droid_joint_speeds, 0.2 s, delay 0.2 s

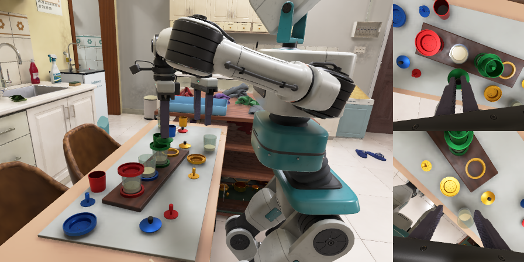R joints 116 44 -103 129 -71 83 50, 321 -149 169, -2 -1 -100, 52 -85 0, 74. L joints 107 23 -96 98 -74 89 -91, 433 64 179, -1 1 -100, 26 -97 -1, 12. Torso joints 282. Base. Camera 300 789 439, 4 -95 -32, -100 -6 4

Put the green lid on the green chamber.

[-0.21, 0.28, -0.26, 0.24, -0.39, -0.06, 0.11, 0.42, -0.06, -0.51, 0.02, -0.63, -0.02, 0.04, -0.11, 0.93, 0.001, 0.000, 0.000, 0.00]
